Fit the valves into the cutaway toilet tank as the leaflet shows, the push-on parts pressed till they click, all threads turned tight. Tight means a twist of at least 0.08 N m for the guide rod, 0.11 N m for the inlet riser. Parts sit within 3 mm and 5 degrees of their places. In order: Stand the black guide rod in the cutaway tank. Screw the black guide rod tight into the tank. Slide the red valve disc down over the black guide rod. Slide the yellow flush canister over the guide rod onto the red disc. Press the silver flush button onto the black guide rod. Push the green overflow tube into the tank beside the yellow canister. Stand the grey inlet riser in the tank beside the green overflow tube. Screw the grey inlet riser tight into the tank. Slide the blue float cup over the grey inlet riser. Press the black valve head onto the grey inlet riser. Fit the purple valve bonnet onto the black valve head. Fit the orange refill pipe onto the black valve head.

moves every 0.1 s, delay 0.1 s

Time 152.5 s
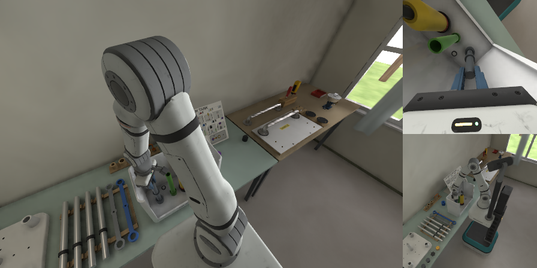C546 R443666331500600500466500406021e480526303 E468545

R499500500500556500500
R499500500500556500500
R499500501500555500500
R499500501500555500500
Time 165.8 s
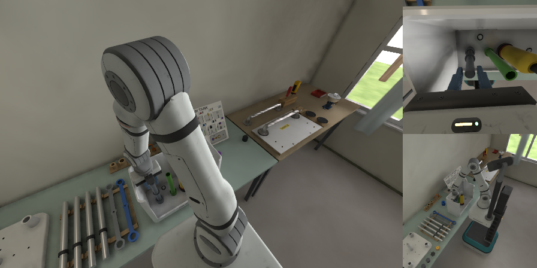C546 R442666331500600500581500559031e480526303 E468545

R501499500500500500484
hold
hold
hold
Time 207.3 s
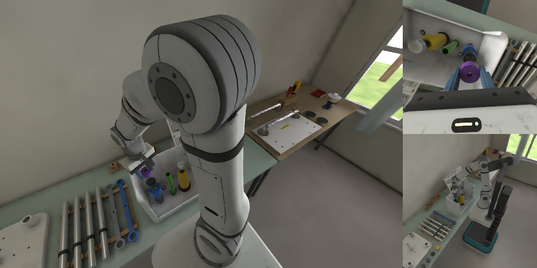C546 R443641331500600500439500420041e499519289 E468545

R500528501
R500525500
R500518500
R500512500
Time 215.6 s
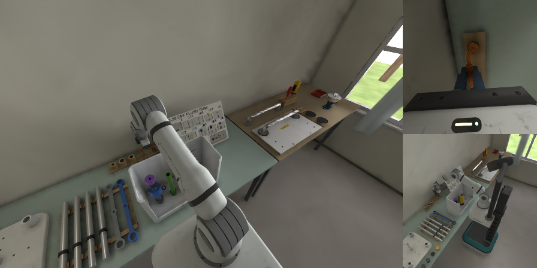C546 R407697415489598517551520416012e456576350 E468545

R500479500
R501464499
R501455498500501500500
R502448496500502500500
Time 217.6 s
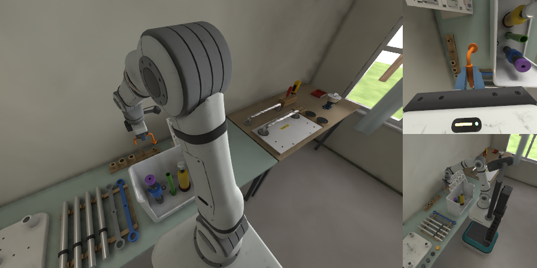C546 R434625367490598518548521415012e496521297 E468545

R526488455499498499500
R526497455499498499500
R525508457
R519525467500499500500
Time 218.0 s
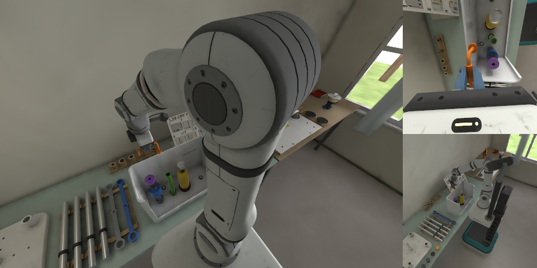C546 R446621346490598517551520416012e514518278 E468545

R512537478
R506536489
R503526496
R501513499
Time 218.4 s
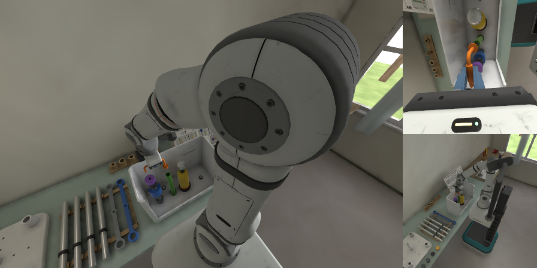C546 R451633337490598517551520416012e513518278 E468545

R500504500
hold
hold
R500508500
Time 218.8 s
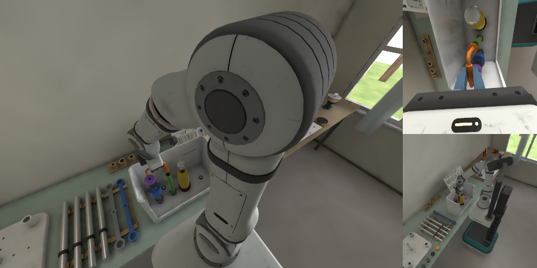C546 R451637337489598517551520416012e511518280 E468545

R500516500
R500519501
R500516500
R500513500
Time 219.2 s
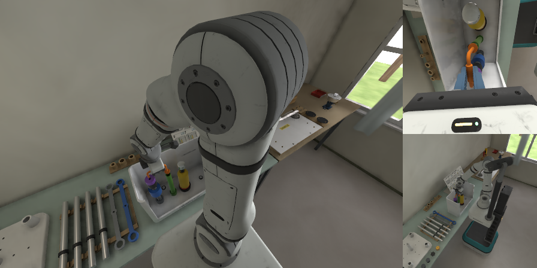C546 R451644337490598517551520416012e506518284 E468545

R500512500
R500511500
R500510500
hold
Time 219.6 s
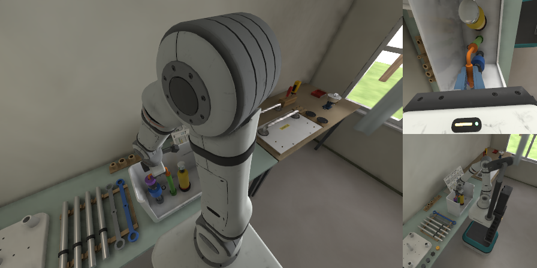C546 R451648337489598517551520416012e503519287 E468545

hold
hold
R500501500500500500525
hold
hold
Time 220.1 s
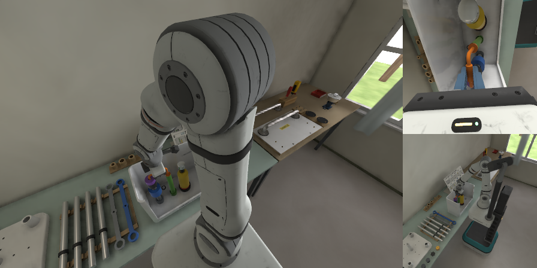C546 R451649337489598517551520416019e502519288 E468545

hold
hold
hold
R500499500
R500491500
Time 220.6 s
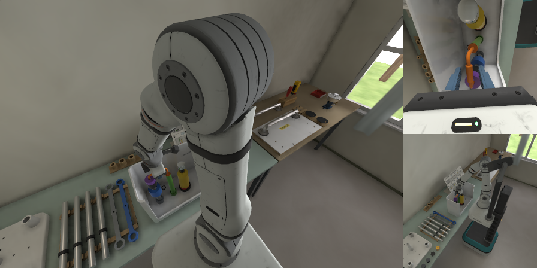C546 R451649337489598517551520416037e502519288 E468545

R501481499500501500540
R504469495500501500540
R507460489500501500540
R513459478500501500532
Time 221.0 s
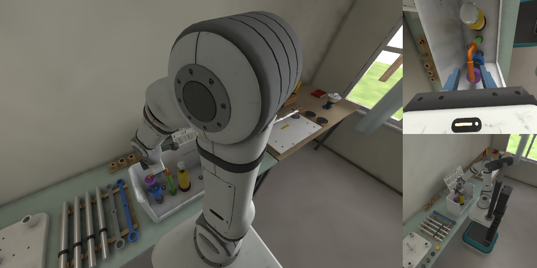C546 R452639336489598517550520416052e513518278 E468545

R519463469
R522466465
R522468466
R518475472499499500500
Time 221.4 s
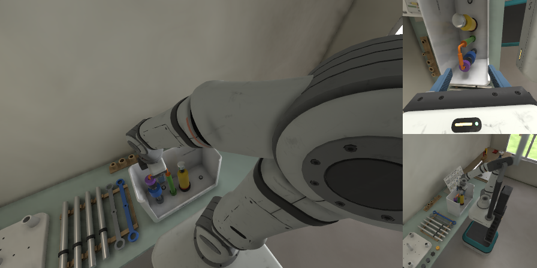C546 R459625325489598518549521416080e530520266 E468545

R512483480
R506491490499499499500
hold
hold
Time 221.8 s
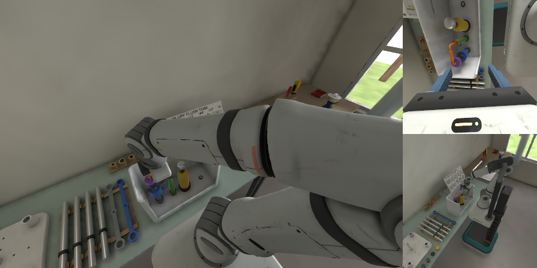C546 R464616316489598517551520416080e544525259 E468545

hold
hold
hold
hold
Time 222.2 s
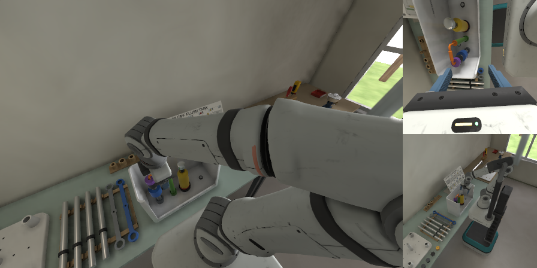C546 R464616316490598517551520416080e544525259 E468545

hold
hold
hold
hold
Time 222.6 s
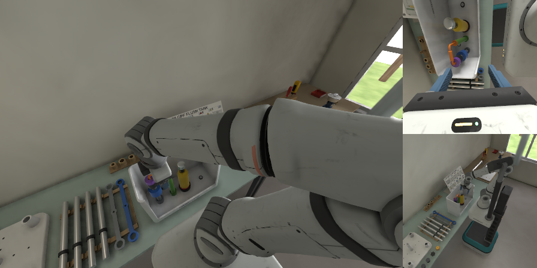C546 R464616316490598517551520416080e544525259 E468545

hold
hold
hold
hold
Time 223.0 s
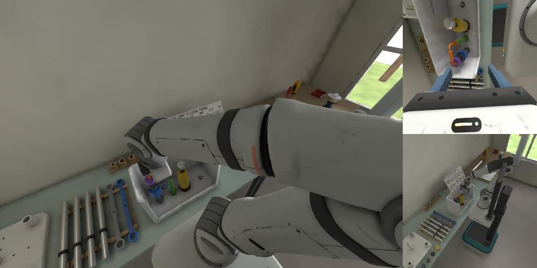C546 R464616316490598517551520416080e544525259 E468545

done
